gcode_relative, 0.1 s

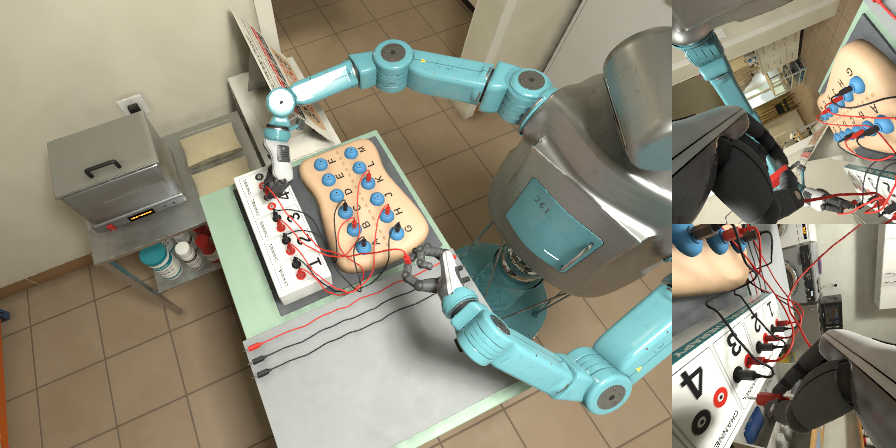R 629 -465 1020, 59 -4 -80, 14 99 5, 0, tips 15 35 124, 16 56 125, 6 45 63. L 496 -102 1123, 45 -81 -38, 87 49 1, 2, tips 18 -34 106, 19 -57 107, 7 -45 63. Base. Camera 757 87 1896, -22 -39 -89, -83 56 -3

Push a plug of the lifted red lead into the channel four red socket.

T1 G91 G1 X0.1 Y-0.7 Z-7.3 A0.0 B0.0 C0.0 S0.0
T2 G91 G1 X0.5 Y-1.3 Z-4.9 A-0.2 B-0.2 C-0.4 S0.5
